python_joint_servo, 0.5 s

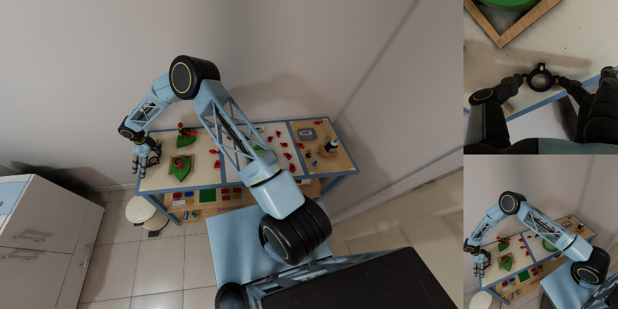R joints -18 64 34 82 -44 47 -68, 656 491 889, 0 0 -100, -72 70 0, 68, tips 0 -46 176, 30 115 165, 0 45 178, -30 116 165. Torso joints 632. Camera 8 186 1771, 53 -14 -83, -25 -97 0
arm.servo_j([-0.319, 1.123, 0.601, 1.438, -0.769, 0.825, -1.181])
arm.gripper.move(0.068)
arm.move_thumb(0.000, -0.046, 0.176)
arm.move_index(0.030, 0.115, 0.165)
arm.move_middle(0.000, 0.045, 0.178)
arm.move_ring(-0.030, 0.116, 0.165)
torso.move(0.632)

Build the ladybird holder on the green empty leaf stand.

arm.servo_j([-0.285, 0.963, 0.585, 1.584, -0.682, 0.805, -0.976])
arm.gripper.move(0.052)
arm.move_thumb(0.000, -0.038, 0.175)
arm.move_index(0.030, 0.101, 0.174)
arm.move_middle(0.000, 0.032, 0.176)
arm.move_ring(-0.030, 0.104, 0.172)
